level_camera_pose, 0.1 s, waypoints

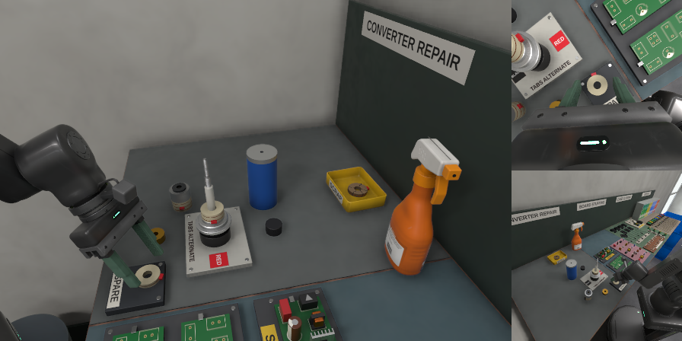R -207 452 389, 40 90 -14, -32 0 -95, 60. Base. Camera 1434, -2 56 83, 100 4 0
R448613347540590486468500405060 B500500500

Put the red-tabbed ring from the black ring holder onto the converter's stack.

R448618347541590487469500405060
